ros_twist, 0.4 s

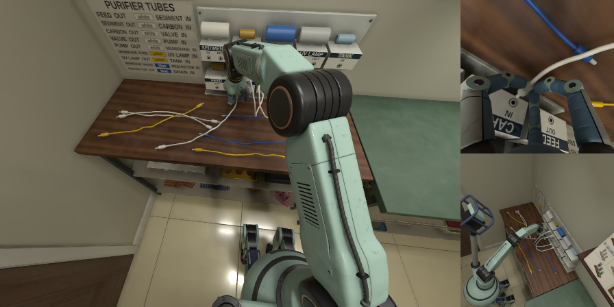R 640 257 44, 27 4 -96, -16 99 -1, 8, tips 0 -26 132, 3 0 133, -7 -2 133. Base. Head 6 60. Camera 45 217 565, 49 5 -87, 10 -100 0

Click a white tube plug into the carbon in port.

twist: {linear: {x: 0.016, y: -0.001, z: 0.017}, angular: {x: 0.02, y: -0.02, z: 0.00}}
gripper: {position: 0.017}
thumb: {thumb_x: 0.000, thumb_y: 0.000, thumb_z: 0.000}
index: {index_x: 0.000, index_y: 0.000, index_z: 0.000}
middle: {middle_x: 0.000, middle_y: 0.000, middle_z: 0.000}
cmd_vel: {linear: {x: 0.000, y: 0.000}, angular: {z: 0.000}}
head: {pan: 0.00, tilt: 0.00}
